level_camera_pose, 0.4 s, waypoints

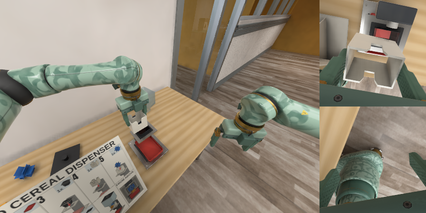R 267 385 213, 0 100 0, 99 0 -15, 110. L -101 341 313, -1 100 0, 77 1 63, 72. Base. Camera 609, 0 66 75, 100 0 0
R567596303500600500599500485110 L475585328499600500577501563072 B500500500

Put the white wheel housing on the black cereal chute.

L478596334500600501575500566062
